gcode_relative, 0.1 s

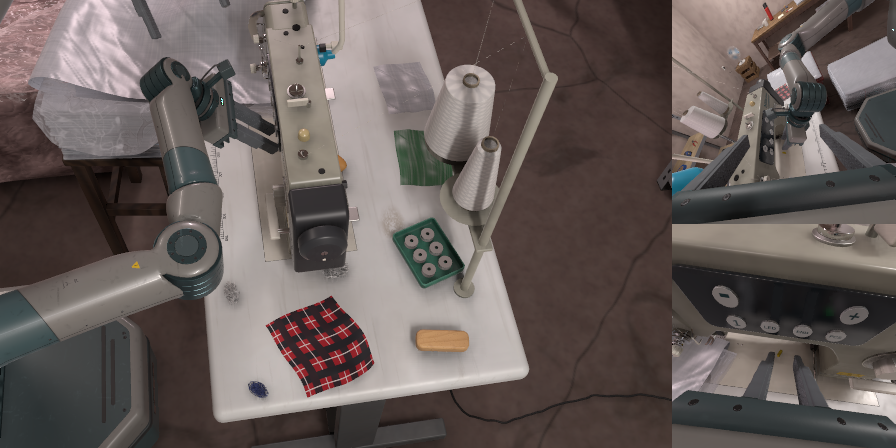R 644 214 847, 67 1 -75, 0 -100 -1, 34. L 522 322 1083, 29 -75 -60, -92 -4 -39, 128. Camera 597 -678 2053, 10 49 -87, 99 -16 3

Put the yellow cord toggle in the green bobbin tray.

T1 G91 G1 X2.6 Y2.2 Z-3.0 A-0.2 B-0.9 C-0.9 S34.2
